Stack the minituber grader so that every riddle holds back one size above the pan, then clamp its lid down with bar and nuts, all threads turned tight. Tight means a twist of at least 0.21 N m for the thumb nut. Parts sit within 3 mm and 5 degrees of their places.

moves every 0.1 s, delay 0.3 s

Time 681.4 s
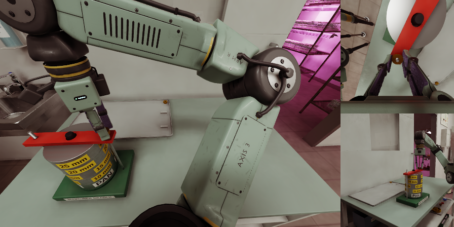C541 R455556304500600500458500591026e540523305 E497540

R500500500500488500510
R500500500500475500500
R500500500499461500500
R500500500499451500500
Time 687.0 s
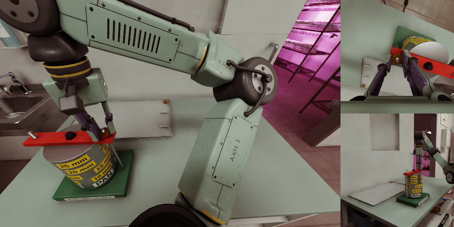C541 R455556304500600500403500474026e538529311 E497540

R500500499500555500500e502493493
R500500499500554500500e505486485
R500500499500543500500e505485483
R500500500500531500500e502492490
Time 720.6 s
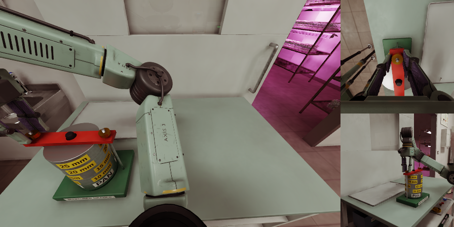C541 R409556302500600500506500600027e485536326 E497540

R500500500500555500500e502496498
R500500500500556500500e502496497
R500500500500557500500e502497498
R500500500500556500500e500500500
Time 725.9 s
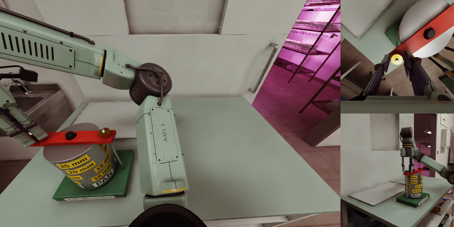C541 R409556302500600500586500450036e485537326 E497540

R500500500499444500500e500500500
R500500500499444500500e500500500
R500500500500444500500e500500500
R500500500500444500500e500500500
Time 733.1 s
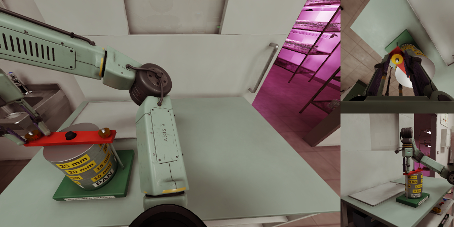C541 R409556302500600500554500584036e485537326 E497540

R500500500500535500500e510483493
R500500500500546500500e513479490
R500500500500551500500
R501500500500551500500e505491494
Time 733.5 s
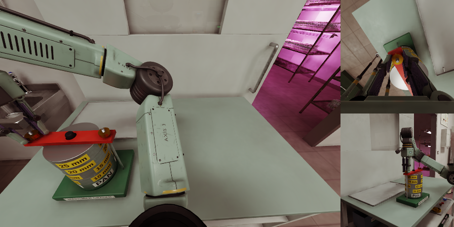C541 R409556302500600500544500590027e486535325 E497540

R501500500500552500500e499501500
R501500500500550500500e499500500
R501500500500551500500e500499500
R501500500500551500500e498502502
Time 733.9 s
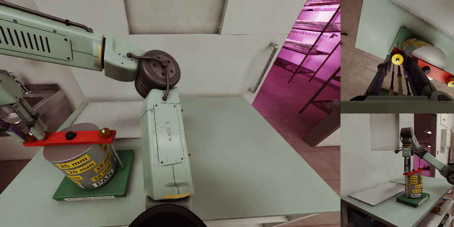C541 R408556302500600500592500539026e490528322 E497540

R501500500500552500500e500500500
R501500500500552500500e500499499
R501500500500551500500e499503501
R501500499500551500500e500500500
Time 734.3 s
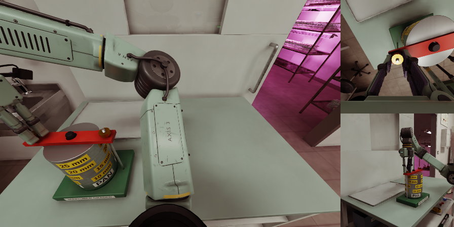C541 R408556302500600500594500465026e490529322 E497540

R501500499500551500500e501499500
R501500499500551500500e500499500
R501500499500551500500e500500500
R501500499500551500500e500501500
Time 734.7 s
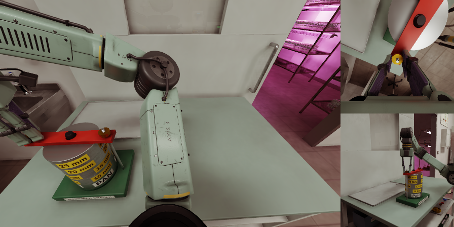C541 R408556302500600500543500410026e490529322 E497540

R500500499500550500500e500501500
R500500499500550500500e500500500
R500500499500552500500e500500501
R500500499500552500500e500501501
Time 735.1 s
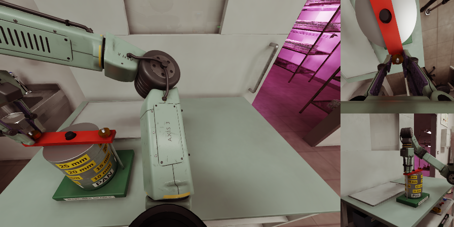C541 R409556302500600500469500405026e490529322 E497540

R500500499500553500500e500501500
R500500500500551500500e500502501
R500500501500541500500
R500500501500532500500e502497499
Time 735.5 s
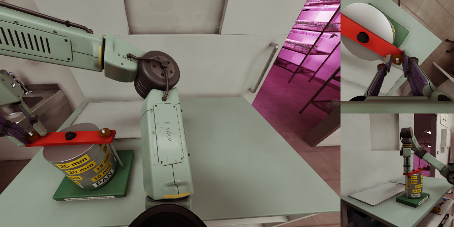C541 R409556302501600500413501451026e490529322 E497540

R500500500500518500500
R500500500500508500500
hold
hold
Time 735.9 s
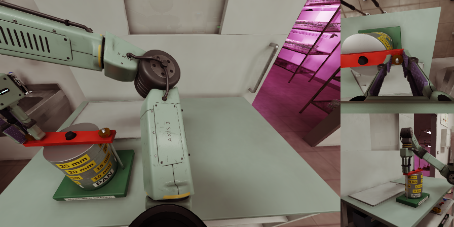C541 R409557302500600500400500510026e490529322 E497540

R501500501500501500511
hold
hold
R500500500
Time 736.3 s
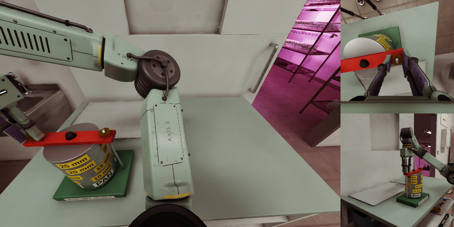C541 R408557302500600500401500515026e490528322 E497540

R499499499
R499496499
R501492500
R504486500501496501500
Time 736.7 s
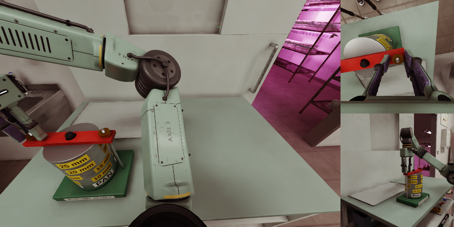C541 R409557302500600500401500516037e490528322 E497540

R507483501501491501505
R514485501502481502500
R520491501503471503500
R522496502504464502500
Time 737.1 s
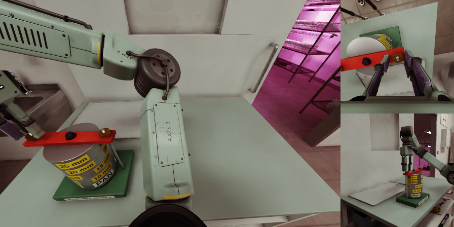C541 R409553302500600500401500514037e490527321 E497540

R521499502504460501500e514512507
R518500501504458500500e517505503
R518499500504457499500e517502501
R517499501504457498500e516501500
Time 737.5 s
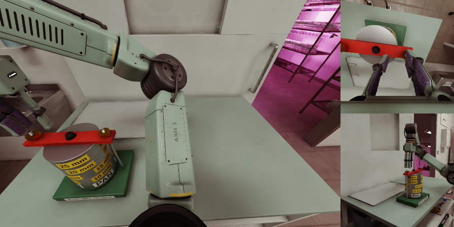C541 R417548303495600504403496474042e494532324 E497540

R517500501504458498500e517502500
R517500501504458498500e518502500
R518500501504458498500e518502499
R518500501503457497500e518501498
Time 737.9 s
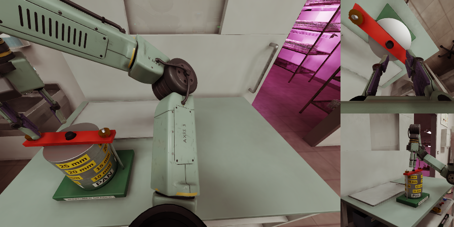C541 R425548303493600506437500422042e502534325 E497540

R518500501503458496500e518499496
R518500501502459495500e518497495
R519500500501458495500e518497494
R520500501501457495500e520497494
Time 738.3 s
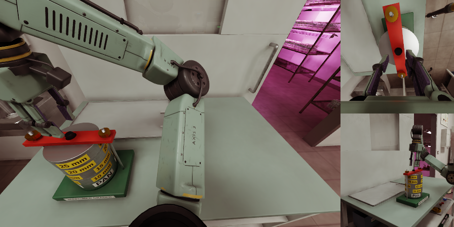C541 R432548303492599507496506400042e510535325 E497540

R519501501501457496500e520497493
R518501501500459496500e519496492
R518500501500460496500e519497492
R518500500499464497500e518497491
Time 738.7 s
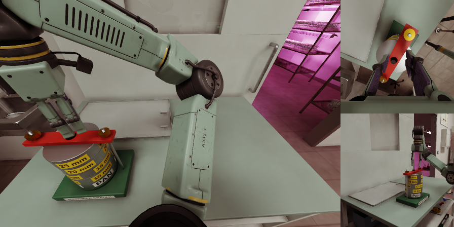C541 R441548304495600505556507417042e518533323 E497540

R518501500499471497500e518497491
R515502501499479497500e515499493
R512504501499485498500e512501495
R508508500499491499500e509505499
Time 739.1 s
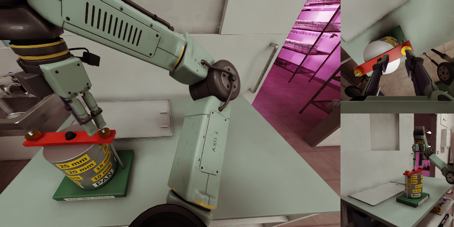C541 R449548304498600502593503463042e527532319 E497540

R504511500e506507502
R502512500499499500500e504507503
R501512500
R500509500
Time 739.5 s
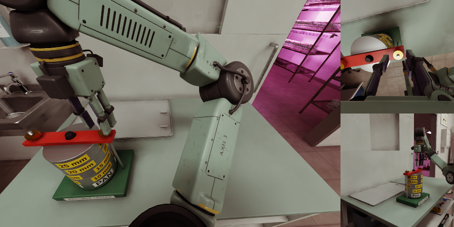C541 R454550304500600501599500486042e532533317 E497540

R500506500
hold
hold
hold
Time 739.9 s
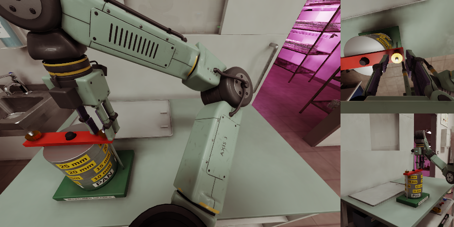C541 R455555304500600500599500487042e534536318 E497540

R499501500500500500460
R499502500500502500460
R500501500500511500460
R500500500500522500461e509485485
R500500500500534499500
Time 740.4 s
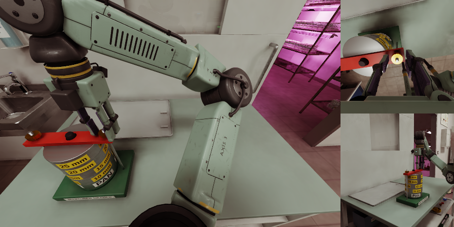C541 R454556304500600500599500487042e534536318 E497540

R500500500500542499500e510481481
R500499499501545500500e505490490
R500499499501545500500e502497497
R500499499500546500500e501498498
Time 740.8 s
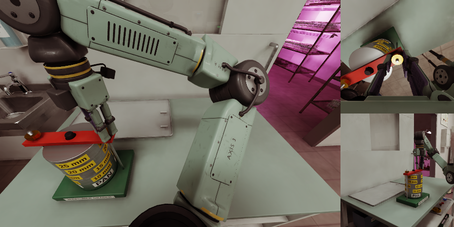C541 R454556304501600500587499450027e537531313 E497540

R500499499500546501500e501499499
R500499499500546500500e500501501
R500499499500546500500e500501501
R500499499500546500500e500499499
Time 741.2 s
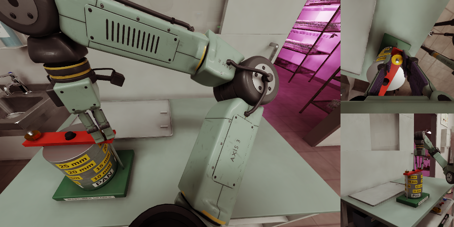C541 R455556304501600500537500407026e538528310 E497540

R500499499501547500500e501498498
R500499500501547500500e500498498
R500499500500546500500e500499499
R500499500500546500500e500500500
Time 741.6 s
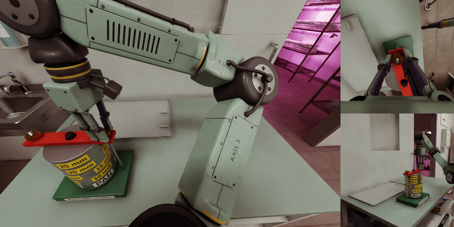C541 R455557304500600500471500404026e538528310 E497540

R500499500500546500500e499499500
R500499500500547500500e500499499
R500499500500546500500e500497497
R500499500500540500500e499499499
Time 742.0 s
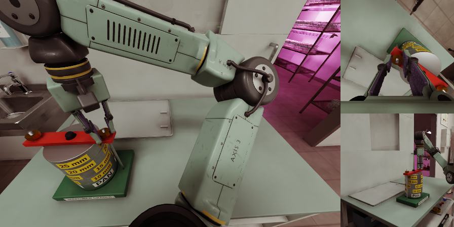C541 R455557304500600500418500443026e538528310 E497540

R500499500501531500500e500497498
R500499500501518499500
R500499500500508499500
hold
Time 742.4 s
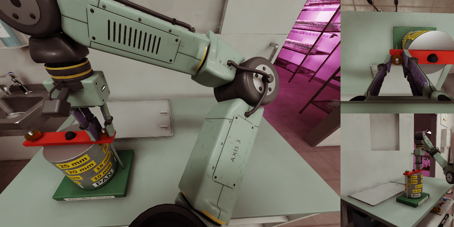C541 R455556304500600500400500499026e539528310 E497540

hold
R500499500500502500500
R500499500500502500511
hold
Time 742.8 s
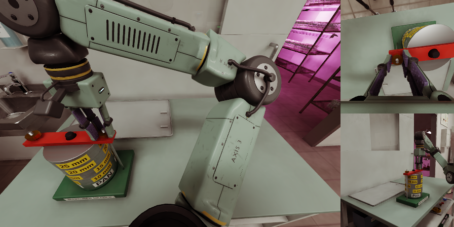C541 R454557304500600500400500509026e539528310 E497540

R500499500
R500500500500500500500
R500500500
R500496500
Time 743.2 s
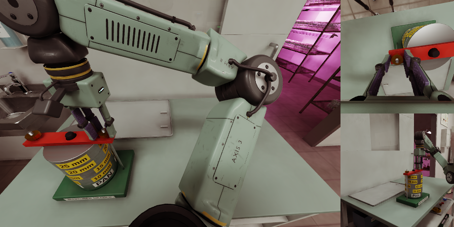C541 R454556304500600500401500510037e539527309 E497540

R501490500
R503483499501500501500
R508478496503500501500
R518479492507500503500
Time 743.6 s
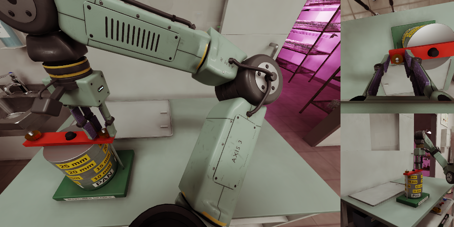C541 R454555304500600500401500510037e539527309 E497540

R528481488510500504500
R537487484512500504500
R542494480512500504500
R541500480511500503500e537517477
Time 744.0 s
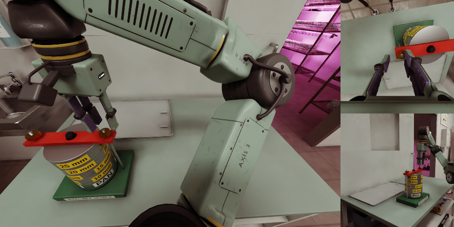C541 R460547302497600507401496510037e541525306 E497540

R537503482510500502500e537513468
R527503486507500501500e530508469
R517502491504500501500e519505477
R507502496502500500500
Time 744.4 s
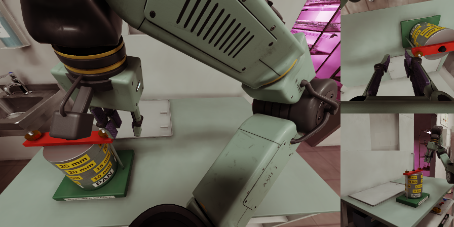C541 R477544294491596525401488509037e556531297 E497540

hold
hold
hold
hold
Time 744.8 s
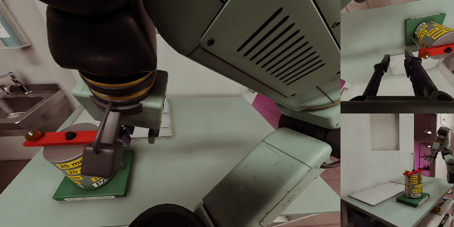C541 R483545290489594531401486508037e565534288 E497540

hold
hold
hold
hold
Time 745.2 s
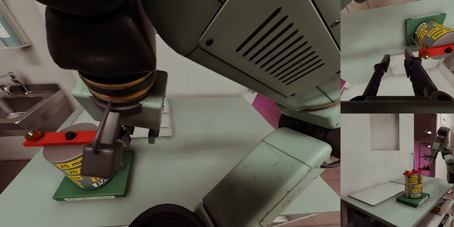C541 R483545290490595531401487508037e565534288 E497540

hold
hold
hold
hold
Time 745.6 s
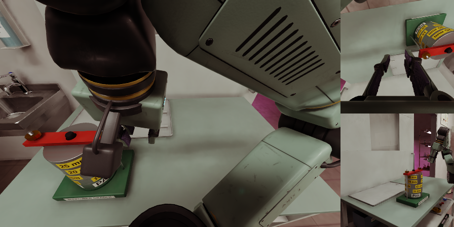C541 R483545290490595531401487508037e565534288 E497540

done
